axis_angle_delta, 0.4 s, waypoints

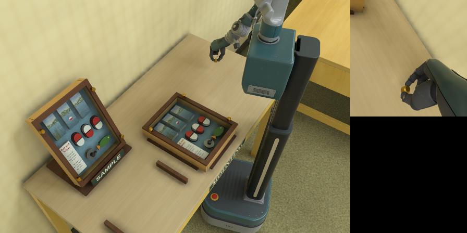R 274 -382 72, 0 -1 -100, 98 20 0, 4, tips 15 34 124, 15 62 125, 7 44 67, -9 40 60, -21 40 54. Base. Camera 100 1062 1326, 17 -61 -77, -96 -27 0

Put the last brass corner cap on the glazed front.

position: 4.2 8.3 4.8; rotation: -0.02 0.02 1.00 4.4; gripper: 0.0; thumb: 0.1 1.0 -0.3; index: 0.2 -1.0 -0.4; middle: 0.0 0.1 -0.4; ring: 0.0 0.1 -0.3; little: 0.0 0.1 -0.3
base: 0.0 0.0 0.0
